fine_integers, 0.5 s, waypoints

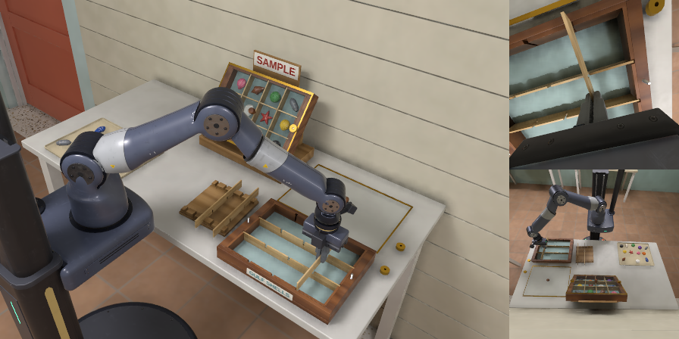R 374 -513 868, 3 0 -100, 1 -100 0, 3. Base. Camera -460 -880 1840, 64 47 -61, 61 -79 3
37372,-51257,86801,-31392,-157,-533,314,0,0,0

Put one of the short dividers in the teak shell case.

37341,-51244,85428,-31396,-165,-530,33,20,7,-8
